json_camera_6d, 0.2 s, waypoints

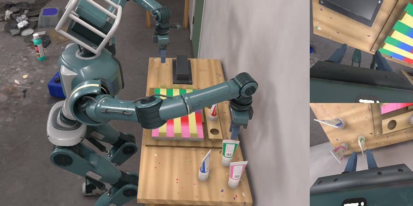R 275 104 1111, -2 77 64, 7 -63 77, 26. L 34 -230 1527, 0 77 64, 12 64 -76, 80. Base. Camera 957, 1 -77 -64
{"right": {"position": [0.275, 0.104, 1.111], "rotation": [-0.998, -0.054, 0.041, 0.066, -0.634, 0.770], "gripper": 0.026}, "left": {"position": [0.034, -0.230, 1.527], "rotation": [0.993, -0.074, 0.092, 0.118, 0.638, -0.761], "gripper": 0.080}, "base": [0.000, 0.000, 0.000]}

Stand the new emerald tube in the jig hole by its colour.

{"right": {"position": [0.275, 0.109, 1.115], "rotation": [-0.998, -0.048, 0.035, 0.057, -0.634, 0.771], "gripper": 0.026}, "left": {"position": [0.034, -0.230, 1.527], "rotation": [0.993, -0.073, 0.093, 0.118, 0.640, -0.760], "gripper": 0.080}, "base": [0.000, 0.000, 0.000]}
